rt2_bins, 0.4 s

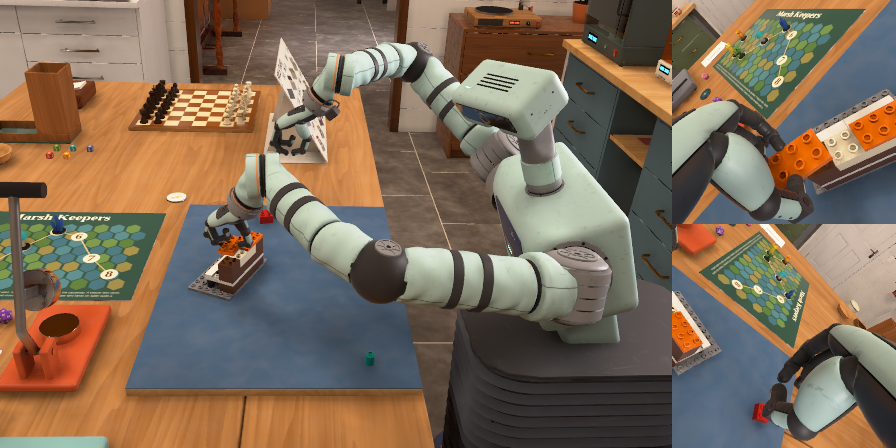R 591 -203 239, 0 0 -100, 99 -17 0, 0, tips 15 31 90, 15 48 92, 5 36 62. L 696 -7 132, -12 -15 -98, -98 20 9, 17, tips 13 -18 92, 15 -57 92, 5 -38 53. Base. Camera 535 1021 775, -3 -87 -50, -100 2 3

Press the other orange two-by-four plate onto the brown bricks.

0 128 128 128 128 128 128 255 128 128 128 128 128 128 128 128 128 132 109 108 120 127 90 249 128 128 128 128 128 128 128 128 128 128 128 128
